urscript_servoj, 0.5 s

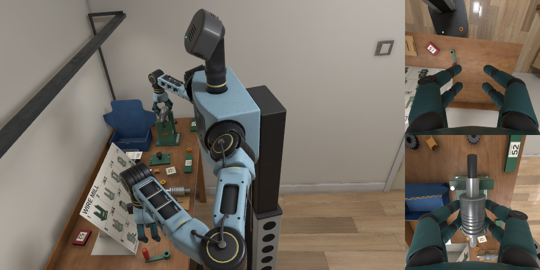R joints -15 40 54 79 36 -101 147, 227 -669 1001, -1 -1 -100, -97 25 1, 36, tips 19 -25 130, 19 27 131, -19 27 131, -19 -25 131. L joints 60 74 -62 139 -96 95 143, 330 234 1141, -1 1 -100, 16 99 0, 37, tips 19 27 131, 19 -26 131, -19 -26 131, -19 26 131. Torso joints 888. Base. Camera 233 823 1897, -12 -80 -59, -98 20 -8
servoj([-0.2628, 0.7012, 0.9344, 1.3809, 0.6219, -1.7713, 2.5627]) # right
rq_move(173) # right
set_thumb([0.019, -0.025, 0.130]) # right
set_index([0.019, 0.027, 0.131]) # right
set_middle([-0.019, 0.027, 0.131]) # right
set_ring([-0.019, -0.025, 0.131]) # right
servoj([1.0413, 1.2852, -1.0846, 2.4175, -1.6824, 1.6655, 2.5003]) # left
rq_move(171) # left
set_thumb([0.019, 0.027, 0.131]) # left
set_index([0.019, -0.026, 0.131]) # left
set_middle([-0.019, -0.026, 0.131]) # left
set_ring([-0.019, 0.026, 0.131]) # left
set_torso([0.888])
set_base([0.000, 0.000, 0.0000])

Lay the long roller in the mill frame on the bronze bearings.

servoj([-0.2609, 0.6779, 0.8832, 1.3237, 0.6175, -1.6800, 2.5615]) # right
rq_move(207) # right
set_thumb([0.019, 0.003, 0.119]) # right
set_index([0.019, -0.018, 0.105]) # right
set_middle([-0.019, -0.018, 0.105]) # right
set_ring([-0.019, 0.018, 0.106]) # right
servoj([1.0403, 1.2892, -1.0843, 2.4185, -1.6820, 1.6627, 2.4977]) # left
rq_move(170) # left
set_middle([-0.019, -0.027, 0.132]) # left
